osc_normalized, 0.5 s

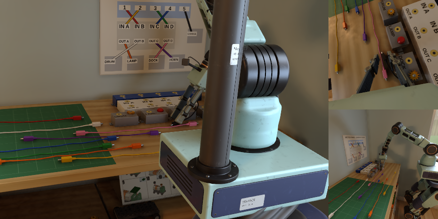R 531 -80 39, 2 52 -86, 100 -4 0, 31. Base. Camera -597 453 501, 87 -37 -34, -37 -93 6

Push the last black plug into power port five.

[0.002, 0.004, -0.030, -0.013, 0.002, 0.001, 0.82, 0.000, 0.000, 0.000]
